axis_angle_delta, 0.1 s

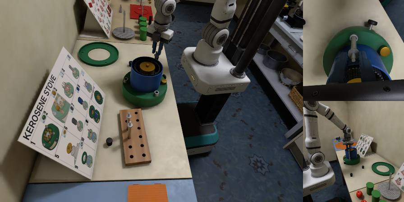R 401 79 194, 1 0 -100, -75 66 -1, 18. Base. Camera 683 846 722, -25 -63 -73, -96 23 13

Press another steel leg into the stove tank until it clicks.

position: 0.1 0.2 1.7
